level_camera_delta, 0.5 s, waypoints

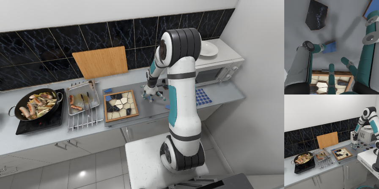R 67 786 543, -1 100 -1, -59 -1 -80, 59, tips 0 -38 147, 112 -37 129, 22 31 147, -22 31 147, -113 -36 129. Base. Camera 898, 0 81 59, 100 0 0

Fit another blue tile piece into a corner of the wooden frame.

R509507505500492499499t500500500i500500500m499499500r500499500l500500500 B500500500
